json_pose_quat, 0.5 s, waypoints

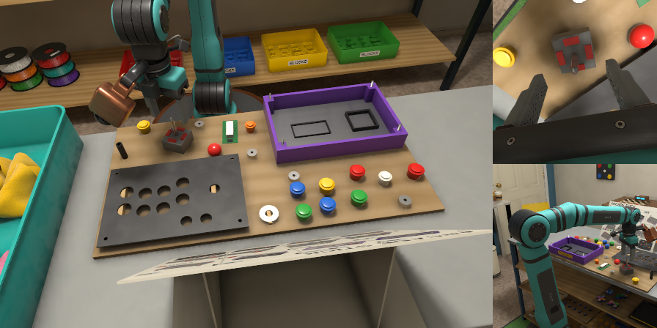R 450 -227 114, 0 0 -100, 74 67 0, 69. Camera 1074 -308 610, -61 25 -75, 45 89 -6
{"arm": {"position": [0.450, -0.227, 0.114], "rotation": [0.000, 0.403, 0.915, 0.000], "gripper": 0.069}}

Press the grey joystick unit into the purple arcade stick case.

{"arm": {"position": [0.449, -0.227, 0.038]}}
